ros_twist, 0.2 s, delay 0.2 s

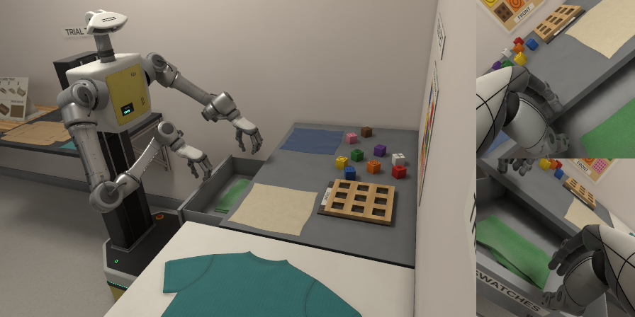R 468 -71 797, 10 0 -100, 100 1 10, 34, tips 14 25 134, 25 76 136, 6 76 135, -11 76 131. L 609 107 842, 2 -1 -100, -99 11 -2, 35, tips 14 -25 134, 24 -76 135, 6 -76 135, -11 -76 131. Base. Camera 1200 -1124 1528, -41 78 -47, 91 41 -11

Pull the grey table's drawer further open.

right_twist: {linear: {x: -0.003, y: 0.002, z: -0.081}, angular: {x: 0.00, y: 0.00, z: 0.00}}
right_gripper: {position: 0.035}
right_thumb: {thumb_x: 0.000, thumb_y: 0.000, thumb_z: 0.000}
right_index: {index_x: 0.000, index_y: 0.000, index_z: 0.000}
right_middle: {middle_x: 0.000, middle_y: 0.000, middle_z: 0.000}
right_ring: {ring_x: 0.000, ring_y: 0.000, ring_z: 0.000}
left_twist: {linear: {x: 0.000, y: 0.000, z: 0.000}, angular: {x: 0.00, y: 0.00, z: 0.00}}
left_gripper: {position: 0.035}
left_thumb: {thumb_x: 0.000, thumb_y: 0.000, thumb_z: 0.000}
left_index: {index_x: 0.000, index_y: 0.000, index_z: 0.000}
left_middle: {middle_x: 0.000, middle_y: 0.000, middle_z: 0.000}
left_ring: {ring_x: 0.000, ring_y: 0.000, ring_z: 0.000}
cmd_vel: {linear: {x: 0.000, y: 0.000}, angular: {z: 0.00}}
